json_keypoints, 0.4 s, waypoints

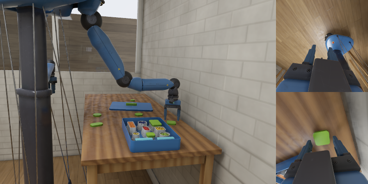R 410 -598 37, -1 -1 -100, 36 -93 0, 72. L 329 399 108, 0 0 -100, 0 -100 0, 42. Base. Camera -833 -949 434, 89 43 -18, 44 -90 4
{"right": {"points": [410.9, -597.8, 157.3, 393.7, -555.3, 37.2, 426.7, -641.5, 37.4]}, "left": {"points": [329.6, 399.3, 227.8, 329.1, 368.0, 107.9, 329.2, 430.4, 107.8]}, "base": [0.0, 0.0, 0.000]}

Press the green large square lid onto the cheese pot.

{"right": {"points": [410.1, -597.0, 143.1, 393.6, -553.9, 23.1, 426.6, -640.1, 23.1]}, "left": {"points": [329.7, 399.5, 227.7, 329.2, 368.2, 107.7, 329.3, 430.5, 107.7]}, "base": [0.1, -0.1, 0.000]}
